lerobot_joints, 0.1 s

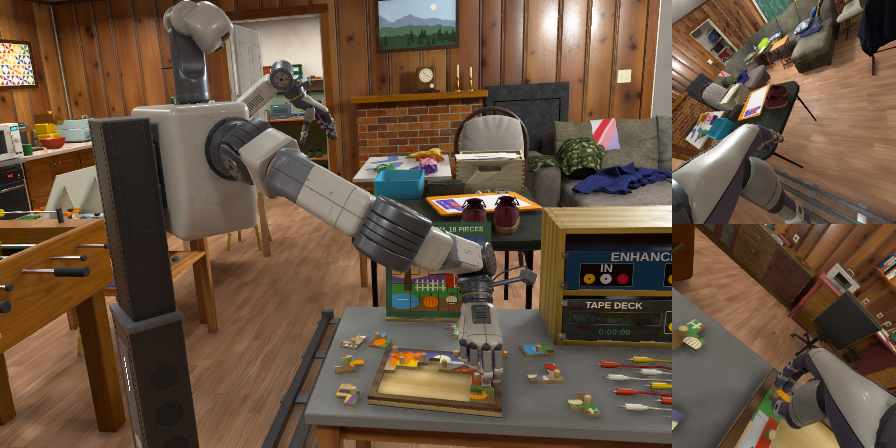R joints 27 70 -54 92 52 -101 154, 361 -542 54, -1 0 -100, -66 -75 1, 14, tips 15 32 124, 24 61 125, 7 61 125, -10 41 61, -22 41 55. L joints 76 57 -44 110 66 -98 40, 551 295 446, 0 0 -100, -100 0 0, 96, tips 15 12 123, 21 -106 124, 4 -106 125, -13 -107 122, -28 -104 102. Torso joints 754. Base. Camera -388 -1172 611, 54 80 -25, 82 -57 -6
{"right_j1.pos": 26.9, "right_j2.pos": 69.5, "right_j3.pos": -53.6, "right_j4.pos": 92.5, "right_j5.pos": 52.5, "right_j6.pos": -100.8, "right_j7.pos": 153.6, "right_grip.pos": 15, "right_thumb_x.pos": 15.1, "right_thumb_y.pos": 32.1, "right_thumb_z.pos": 124.2, "right_index_x.pos": 23.9, "right_index_y.pos": 60.8, "right_index_z.pos": 125.1, "right_middle_x.pos": 6.7, "right_middle_y.pos": 61.3, "right_middle_z.pos": 125.4, "right_ring_x.pos": -10.1, "right_ring_y.pos": 41.3, "right_ring_z.pos": 60.8, "right_little_x.pos": -22.0, "right_little_y.pos": 40.5, "right_little_z.pos": 54.8, "left_j1.pos": 75.5, "left_j2.pos": 56.8, "left_j3.pos": -43.8, "left_j4.pos": 109.7, "left_j5.pos": 65.9, "left_j6.pos": -98.1, "left_j7.pos": 40.2, "left_grip.pos": 100, "left_thumb_x.pos": 15.1, "left_thumb_y.pos": 12.0, "left_thumb_z.pos": 123.1, "left_index_x.pos": 21.1, "left_index_y.pos": -105.7, "left_index_z.pos": 124.2, "left_middle_x.pos": 4.0, "left_middle_y.pos": -106.2, "left_middle_z.pos": 125.3, "left_ring_x.pos": -12.5, "left_ring_y.pos": -106.9, "left_ring_z.pos": 121.5, "left_little_x.pos": -28.1, "left_little_y.pos": -104.4, "left_little_z.pos": 102.2, "t1.pos": 753.6, "forward.pos": 0.0, "left.pos": 0.0, "turn_left.pos": 0.0}

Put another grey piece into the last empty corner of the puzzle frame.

{"right_j1.pos": 27.4, "right_j2.pos": 72.4, "right_j3.pos": -52.0, "right_j4.pos": 96.1, "right_j5.pos": 54.5, "right_j6.pos": -102.8, "right_j7.pos": 153.7, "right_grip.pos": 18, "right_thumb_x.pos": 15.0, "right_thumb_y.pos": 30.6, "right_thumb_z.pos": 124.2, "right_index_x.pos": 23.9, "right_index_y.pos": 63.1, "right_index_z.pos": 125.1, "right_middle_x.pos": 6.7, "right_middle_y.pos": 63.0, "right_middle_z.pos": 125.4, "right_ring_x.pos": -10.1, "right_ring_y.pos": 39.3, "right_ring_z.pos": 63.8, "right_little_x.pos": -21.8, "right_little_y.pos": 40.6, "right_little_z.pos": 57.1, "left_j1.pos": 75.5, "left_j2.pos": 56.7, "left_j3.pos": -43.8, "left_j4.pos": 109.7, "left_j5.pos": 65.9, "left_j6.pos": -98.1, "left_j7.pos": 40.2, "left_grip.pos": 100, "left_thumb_x.pos": 15.1, "left_thumb_y.pos": 12.0, "left_thumb_z.pos": 123.1, "left_index_x.pos": 21.1, "left_index_y.pos": -105.7, "left_index_z.pos": 124.2, "left_middle_x.pos": 4.0, "left_middle_y.pos": -106.2, "left_middle_z.pos": 125.3, "left_ring_x.pos": -12.5, "left_ring_y.pos": -106.9, "left_ring_z.pos": 121.5, "left_little_x.pos": -28.1, "left_little_y.pos": -104.4, "left_little_z.pos": 102.2, "t1.pos": 753.6, "forward.pos": -0.1, "left.pos": 0.0, "turn_left.pos": 0.0}
